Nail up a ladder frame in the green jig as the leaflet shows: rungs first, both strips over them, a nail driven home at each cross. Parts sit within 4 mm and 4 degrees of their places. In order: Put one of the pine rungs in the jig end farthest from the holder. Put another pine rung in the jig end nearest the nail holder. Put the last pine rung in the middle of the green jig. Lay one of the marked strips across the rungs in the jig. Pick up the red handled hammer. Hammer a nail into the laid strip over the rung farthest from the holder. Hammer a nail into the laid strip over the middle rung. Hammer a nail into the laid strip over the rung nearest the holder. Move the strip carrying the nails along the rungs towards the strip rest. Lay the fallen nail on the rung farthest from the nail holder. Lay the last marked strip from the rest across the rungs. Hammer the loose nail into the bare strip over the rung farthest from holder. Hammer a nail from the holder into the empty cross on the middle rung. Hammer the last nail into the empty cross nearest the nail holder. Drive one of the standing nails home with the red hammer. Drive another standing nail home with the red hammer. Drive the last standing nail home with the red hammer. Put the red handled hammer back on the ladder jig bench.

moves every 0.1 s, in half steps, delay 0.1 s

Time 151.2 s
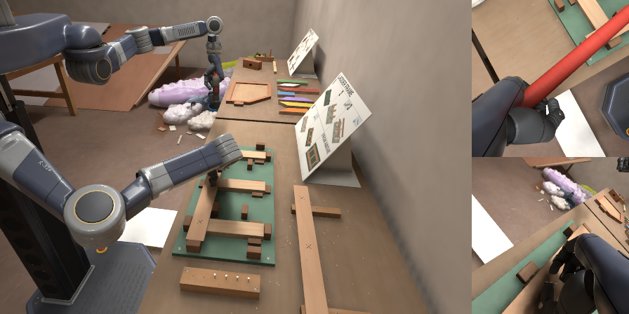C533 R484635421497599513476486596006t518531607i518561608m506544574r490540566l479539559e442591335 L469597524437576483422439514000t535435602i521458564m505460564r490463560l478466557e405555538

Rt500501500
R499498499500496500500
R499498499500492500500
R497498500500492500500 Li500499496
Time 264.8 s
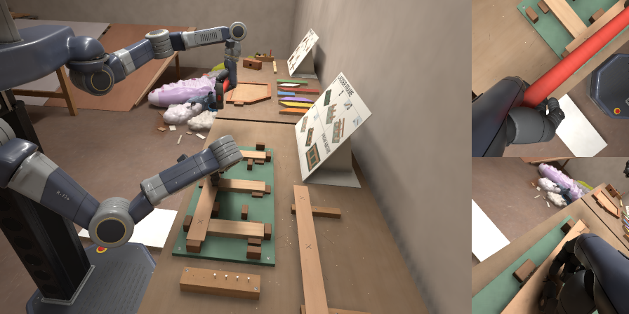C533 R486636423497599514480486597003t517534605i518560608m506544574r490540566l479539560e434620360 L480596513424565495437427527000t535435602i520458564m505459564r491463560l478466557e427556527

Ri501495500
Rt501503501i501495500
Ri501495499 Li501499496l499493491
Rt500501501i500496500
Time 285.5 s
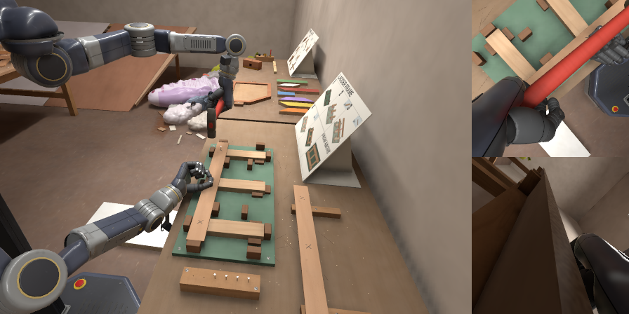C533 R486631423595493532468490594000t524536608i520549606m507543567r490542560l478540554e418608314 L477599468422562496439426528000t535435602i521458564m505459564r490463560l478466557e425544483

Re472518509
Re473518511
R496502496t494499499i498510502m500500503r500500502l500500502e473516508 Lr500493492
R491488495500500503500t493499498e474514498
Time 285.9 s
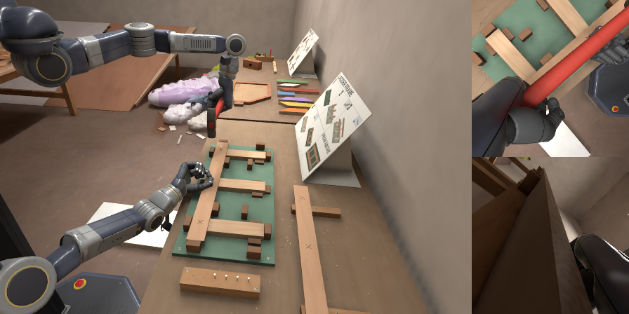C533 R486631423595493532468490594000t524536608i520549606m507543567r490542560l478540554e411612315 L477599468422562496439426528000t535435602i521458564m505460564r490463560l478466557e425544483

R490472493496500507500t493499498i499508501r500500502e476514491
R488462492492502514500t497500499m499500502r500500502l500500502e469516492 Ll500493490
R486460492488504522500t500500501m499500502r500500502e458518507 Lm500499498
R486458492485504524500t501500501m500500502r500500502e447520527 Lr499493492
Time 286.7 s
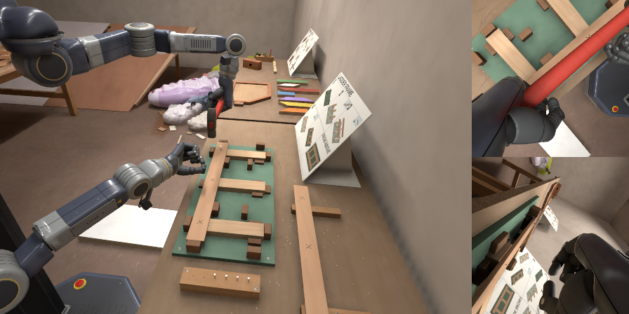C533 R481618419593525526474498597001t517535607i518559608m506543573r490541565l478540558e394620321 L477599468422562496439426528000t535435602i521458564m505460564r490463560l478466557e425544483

R508494408496512513500r500499501
R510502396497514509500
R510506396499514507500l501500501
R512506398500514506500
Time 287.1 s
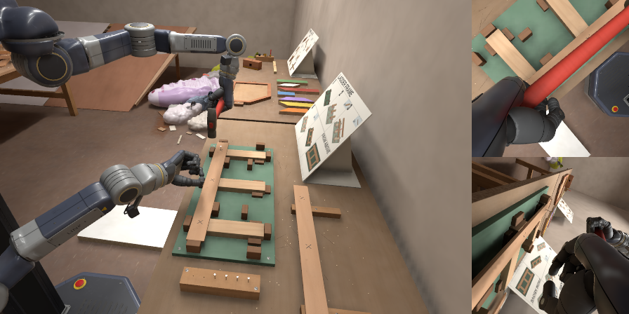C533 R483618398592535516483499599001t517535607i518559608m506543574r490540566l478539559e387622318 L477599468422562496439426528000t535435602i521458564m505460564r490463560l478466557e425544483

R513506396500514506500
R513506396499514507500
R512506395499514507500
R512506395499514507500 L497496497
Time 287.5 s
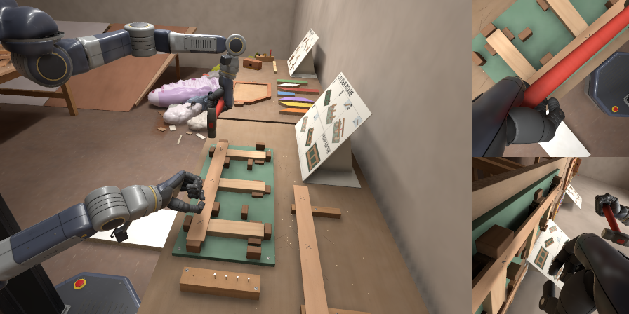C533 R486619375591540507493499600001t517535607i518559608m506543574r490540566l479539560e378623315 L477599468422562496439426528000t535435602i521458564m505460564r490463560l478466557e425544483

R512506398499514507500
R512506398500514506500
R513510399500512506500
R515520409500512506500
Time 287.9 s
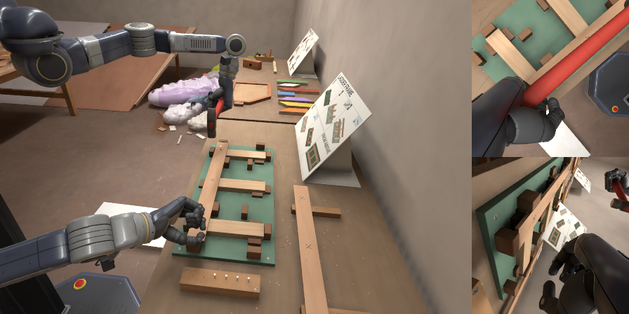C533 R488621352590544497504499600001t517535607i518559608m506543574r490540566l479539560e373623315 L477599468422562496439426528000t535435602i521458564m505460564r490463560l478466557e425544483

R514532425499510504500
R512546453497506503500
R511550480
R510546493500502500500
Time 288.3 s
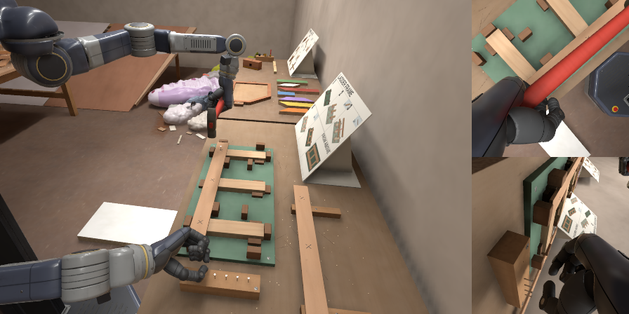C533 R491630339588547492509500600001t517535607i518559608m506543574r490540566l479539560e372623315 L477599468422562496439426528000t535435602i521458564m505460564r490463560l478466557e425544483

R506536497
R500518497 Ll500493491
R499504499
hold
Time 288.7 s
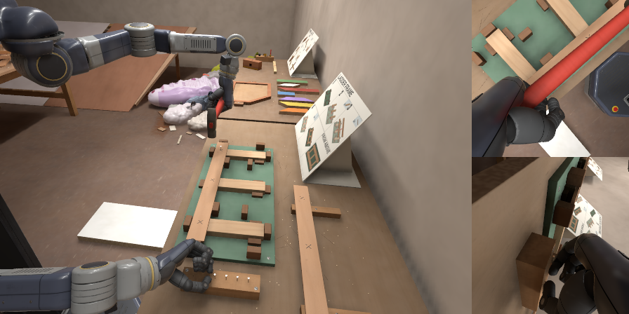C533 R493636338588547491510500600001t517535607i518559608m506543574r490540566l479539560e372623315 L477599468422562496439426528000t535435602i521458564m505460564r490463560l478466558e425544483

hold
R504498498
R510498498
R508498500
R506498500
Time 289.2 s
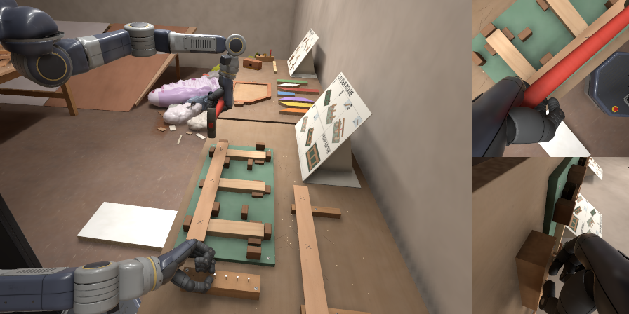C533 R494636338588547491510500600001t517535607i518559608m506543574r490540566l479539560e374623315 L477599468422562496439426528000t535435602i521458564m505460564r490463560l478466558e425544483

hold
hold
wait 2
R498498496
hold
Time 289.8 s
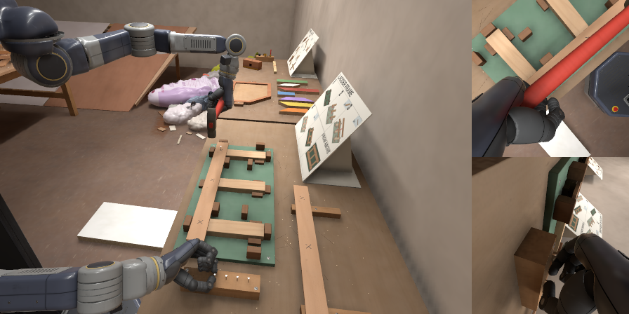C533 R495636338588547492510500600001t517535607i518559608m506543574r490540566l479539560e374623315 L477599468422562496439426528000t535435602i521458564m505460564r490463560l478466558e425544483

hold
Lr499493492
Ll499493490
Lm500498498
hold
Rt500503500i500496500
Rt500504500i500495500 Lm500499498
Ri500495500
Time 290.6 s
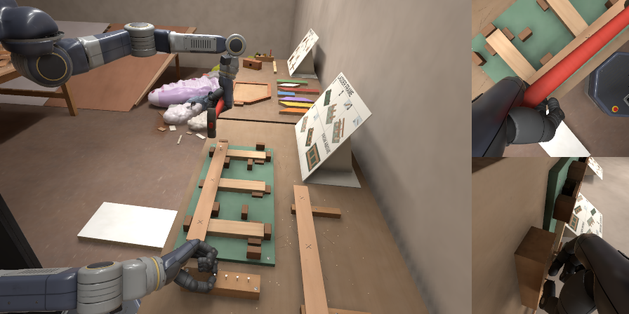C533 R495636338588547492510500600000t517537607i518557608m506543574r490540566l479539560e375623315 L477599468422562496439426528000t535435602i521458564m505459564r490463560l478466557e425544483

Rt500503500i501495500 Ll500493490
Rt500503500
Rt500504499
Rt500501498i500498498m500500499r500500499l500500499
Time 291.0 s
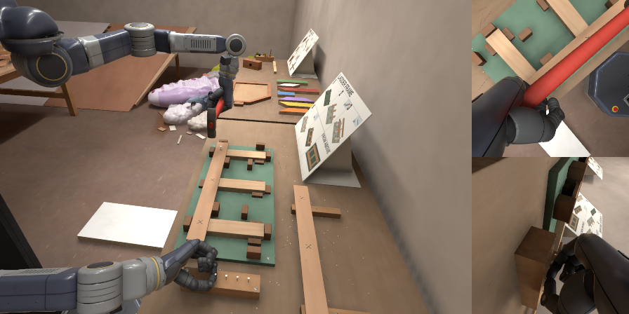C533 R495636338588547491510500600000t517540607i519552608m506543574r490540566l479539560e375623315 L477599468422562496439426528000t535435602i521458564m505459564r490463560l478466557e425544483

Rt501502497i501497497m500500498r500500497l500500497
Rm500500497
Rt501504498i501496498m500500497r500500497l501500497
R499494499t500503499i500497499m500500497r500500497 Lm500500498
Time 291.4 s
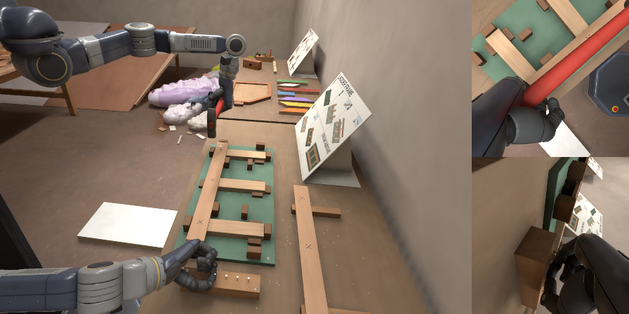C533 R495636338588547492510500600000t518540606i520552607m506543571r490540564l479539557e375623315 L477599468422562496439426528000t535435602i521458564m505459564r490463560l478466557e425544483

R499490499m500500497l500500498
R499488499m500500497r500501498l500501498
R499488499m500501498
R499488499
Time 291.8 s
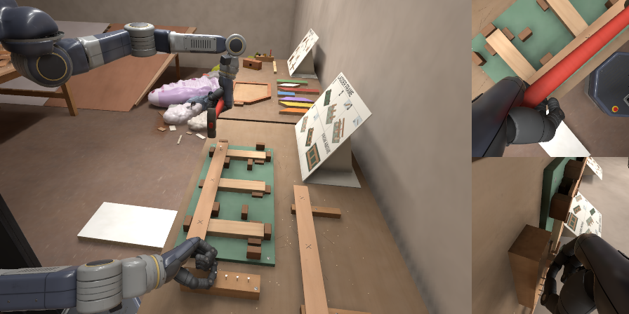C533 R495634338588547492510500600000t517540606i520551608m506543568r490541561l479540554e375623315 L477599468422562496439426528000t535435602i521458564m505460564r490463560l478466557e425544483

R499490499
R499492499
Lm500499497
hold
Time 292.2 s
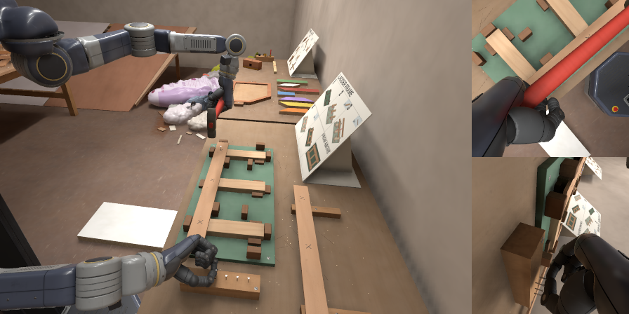C533 R496632338588547492510500600000t517540606i520551608m506544567r490541560l479540554e376623315 L477599468422562496439426528000t535435602i521458564m505460564r490463560l478466557e425544483

hold
R497472497
R494446500
R492444520500496497500 Lm500499498
R488458544500490497500
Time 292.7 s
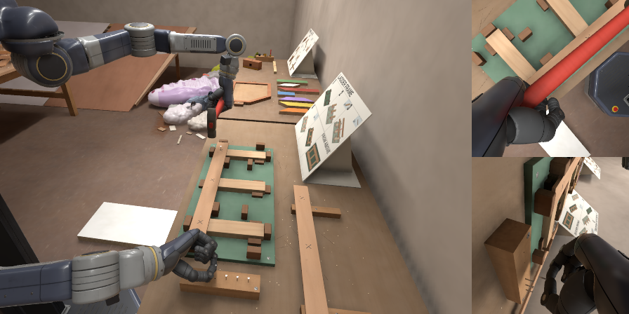C533 R495627338588547491510500600000t517540606i520551608m506544567r490541560l479540554e377623315 L477599468422562496439426528000t535435602i521458564m505460564r490463560l478466557e425544483

R483476564501488496500 Li499499497
R481490578501486493500
R481498584501486493500 Lr500493492
R479500585501484493500 Li500499497
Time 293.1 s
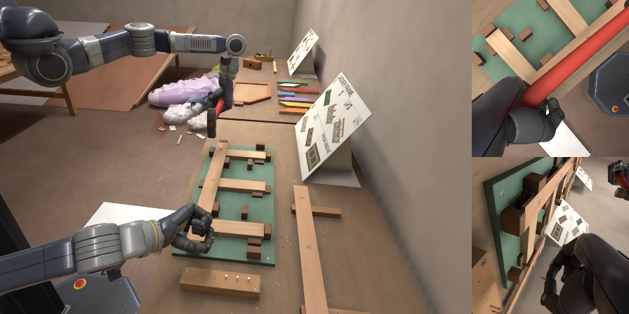C533 R493621352590544499501499600000t517540606i520551608m506544567r490541560l479540554e378623315 L477599468422562496439426528000t535435602i520458564m505460564r490463560l478466557e425544483

R479500585501484493500
R481498584501484493500 Ll500493490
R481498584501484493500
R481498584501484493500 Li501499497r499493492
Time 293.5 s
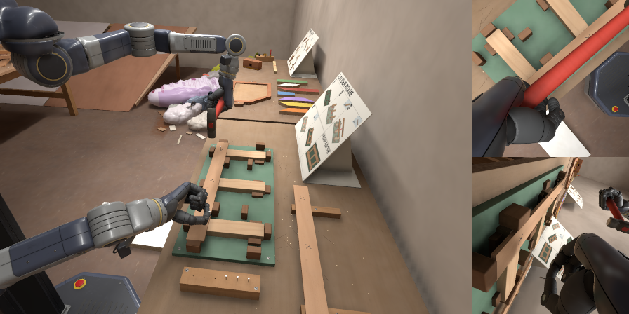C533 R489621372591539510489499599000t517540606i520551608m506544567r490541560l479540554e379623315 L477599468422562496439426528000t535435602i520458564m505460564r491463560l478466557e425544483

R481498584501484493500
R481498584503486494500
R481498584503486494500 Li500499497
R481498584503484491500
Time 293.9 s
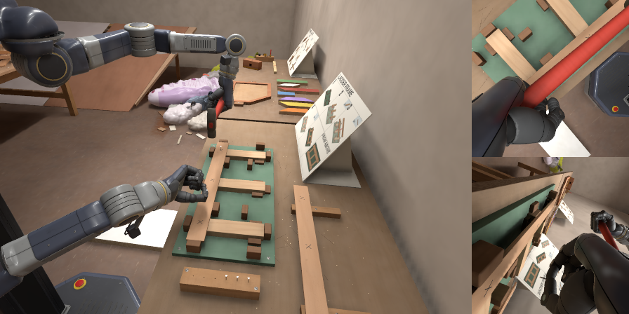C533 R486620392591535521478499598000t517540606i520551608m506544567r490541560l479540554e384622316 L477599468422562496439426528000t535435602i521458564m505460564r490463560l478466558e425544483

R481498584503484491500i500496498r500501499
R481500581501484493500i501496497m500500499r500501498l500500499
R488508574503486491500t501504498i501495497m500500498r500501498l500501498
R496516562504488487500i501496497m500500497r500501498e530490518
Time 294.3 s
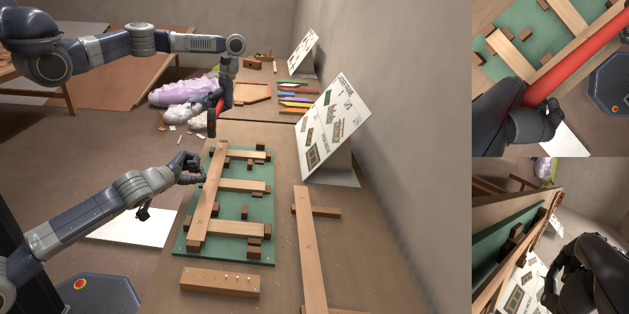C533 R482620411590530532467500594000t517540606i519551608m506544567r490541559l479540554e392620319 L477599468422562496439426528000t535435602i521458564m505460564r490463560l478466558e425544483

R505524541505492486500r500501498
R512528520508498486500t501505498i501495497m500501498l500500499
R514528505507500487500i501495496
R513524501504500490500t500504499i500496498
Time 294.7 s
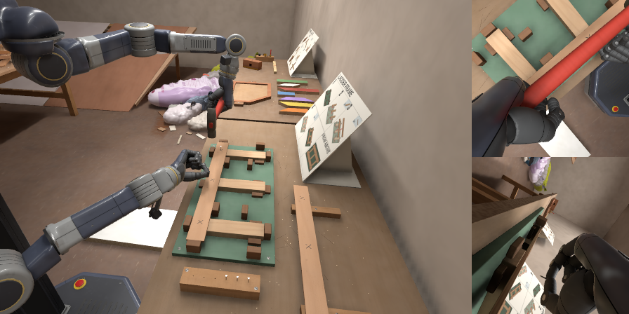C533 R484625422591519538461500592000t518540606i520551608m506545564r490543557l478541552e398619320 L477599468422562496439426528000t535435602i521458564m505460564r490463560l478466558e425544483

R506514500501500493500t500502499i500497498m500500501
Rm500499502r500500501l501500501
Rm500499503r500499502
Rl501499502
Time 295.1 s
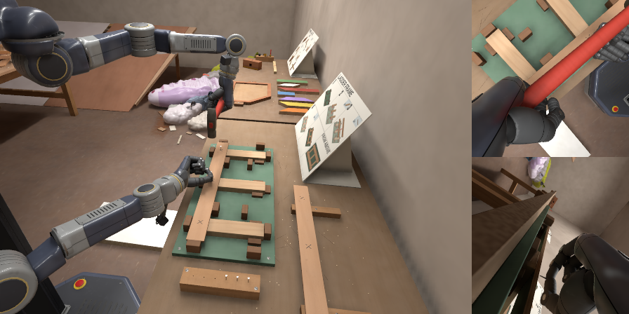C533 R486629422592514538462501592000t518540606i520551608m506545564r490543557l478541552e399618320 L477599468422562496439426528000t535435602i521458564m505460564r490463560l478466558e425544483

hold
hold
R499484499
R499472499
R497470497
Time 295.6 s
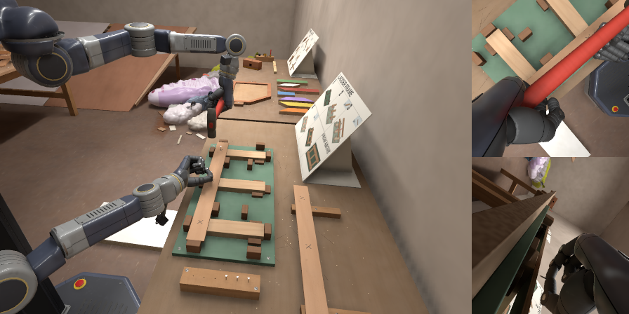C533 R486628422591514538462501592000t518540606i520551608m506544566r490542559l479540554e400618320 L477599468422562496439426528000t535435602i521458564m505460564r490463560l478466558e425544483

R497478497 Li499499497
R497486497
hold
hold
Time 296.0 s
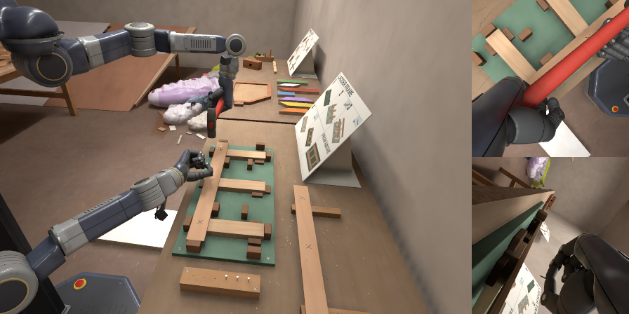C533 R486623422591514538462501592000t518540606i520551608m506544566r490542559l479540554e400618320 L477599468422562496439426528000t535435602i520458564m505460564r490463560l478466558e425544483

Li500499496
hold
hold
Li501499496
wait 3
R500498497501502499500
R503502494501504499500 Li500499497
R505506491500506500500
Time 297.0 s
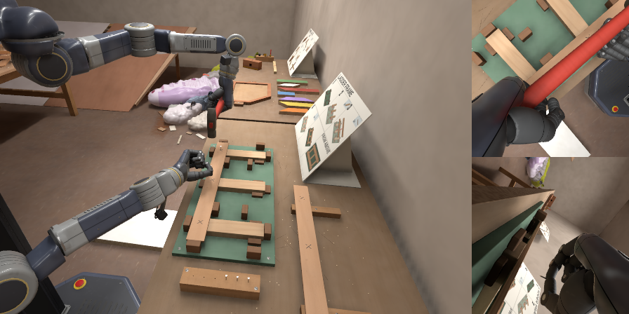C533 R486623422592514538462500593000t518540606i520551608m506544566r490542559l479540554e400618320 L477599468422562496439426528000t535435602i521458564m505460564r490463560l478466557e425544483

R508504488500508500500e510496493
R508504488501508501500e517494488
R510504487501508501500e515494490
R508504488500506500500e513496493
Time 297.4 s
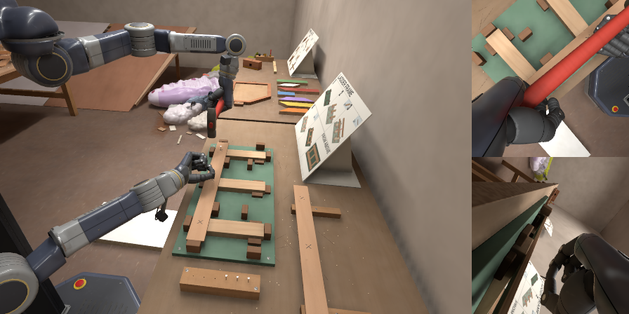C533 R488625420594514533467500594000t518540606i520551608m506544566r490542559l479540554e401617318 L477599468422562496439426528000t535435602i521458564m505460564r490463560l478466558e425544483

R507500490501506499500e508496497 Lr499493492
R507498493501506499500e504498501
R507498493500506500500e500500506
R507498490500508500500e497502506
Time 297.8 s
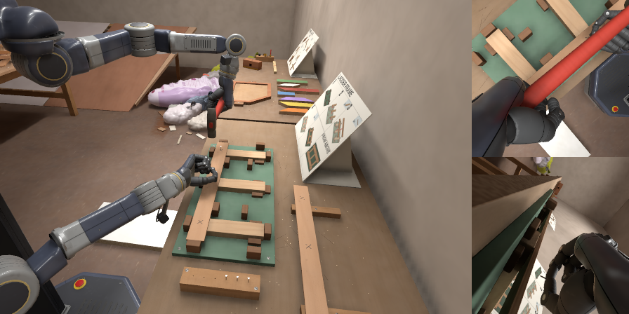C533 R491626418595513528472499596000t518540606i520551608m506544566r490542559l479540554e403617317 L477599468422562496439426528000t535435602i521458564m505460564r490463560l478466558e425544483

R507498490501508499500
R507494490501508499500
R508494488500508500500e493502510 Li499499497
R508494491500506500500
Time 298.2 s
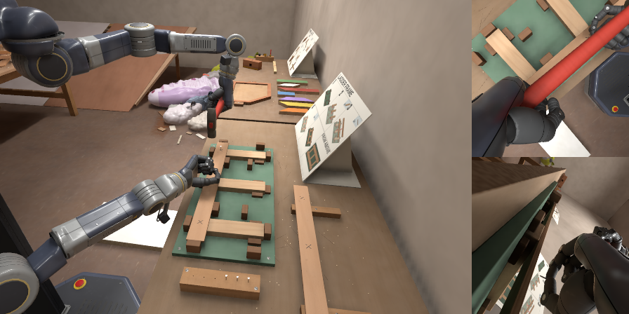C533 R493625416597513522477499597000t518540606i520551608m506544566r490542559l479540554e400618319 L477599468422562496439426528000t535435602i521458564m505460564r490463560l478466558e425544483

R510488493501506499500
R506488494501504499500e503498506
R501486496501502499500e513496495
R501484499e518494493 Li500499496
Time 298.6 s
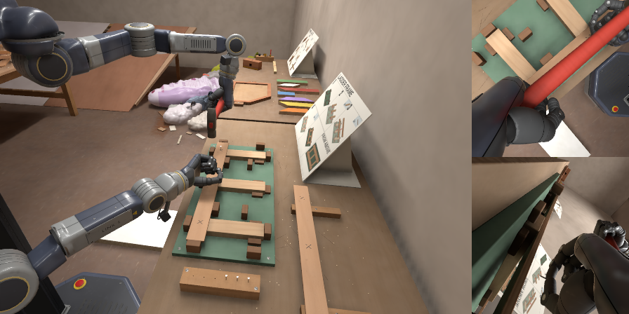C533 R495624415597513519481499598000t518540606i520551608m506544566r490542559l479540554e400618320 L477599468422562496439426528000t535435602i520458564m505460564r490463560l478466557e425544483

R496488504e522490491
R494490506503496500500e527488487 Li501499497
R492490509503494500500e527488484
R489494509500492500500e528486485
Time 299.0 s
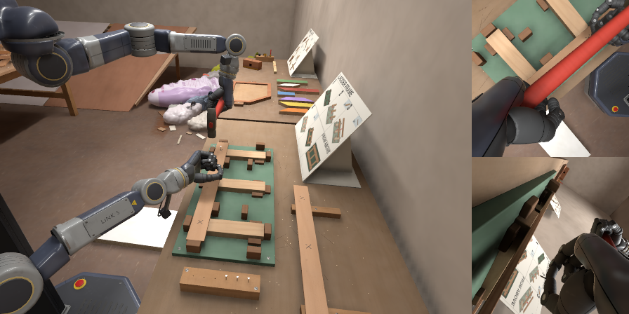C533 R495621415597512520481498598000t518540606i520551608m506544566r490542559l479540554e404616318 L477599468422562496439426528000t535435602i520458564m505460564r490463560l478466557e425544483

R489496509501492499500e527486484 Ll499494490
R486500509501492499500e524488487 Lm500498498
R485502510501492501500e520490491
R485502510501490501500e513492495 Ll500493490
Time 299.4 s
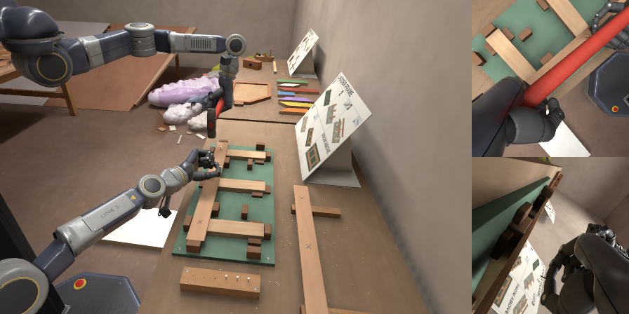C533 R493621418596511525475498597000t518540606i520551608m506544566r490542559l479540554e409614314 L477599468422562496439426528000t535435602i521458564m505460564r490463560l477466557e425544483

R486506509501490499500e504496501 Li500499496
R487508507501492499500e494504506
R486508509500494500500e485508513
R487506507500494500500e476512519 Lm500499497
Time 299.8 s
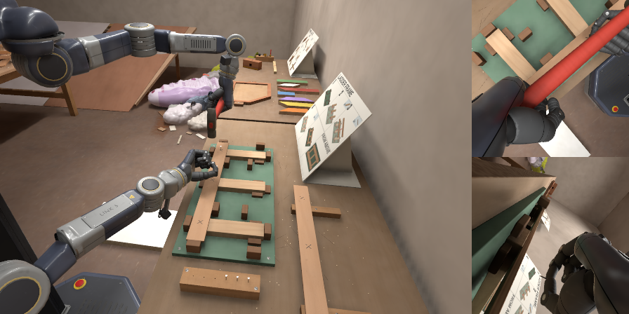C533 R490623421594511532468497595000t518540606i520551608m506544566r490542559l479540554e410613314 L477599468422562496439426528000t535435602i521458564m505459564r490463560l478466557e424544483

R489506503500494500500e474514519
R490506502
R492504500501496499500
R492504500 Ll500493490
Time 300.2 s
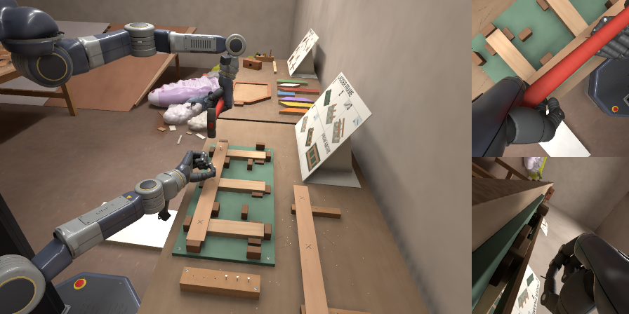C533 R488624423593511535465497594000t518540606i520551608m506544566r490542559l479540554e405616317 L477599468422562496439426528000t535435602i521458564m505459564r490463560l478466557e425544483

R492504500500498500500e485506513
R494504500500498500500 Li500499497
R494502500 Lm500499498
R496500499500498500500
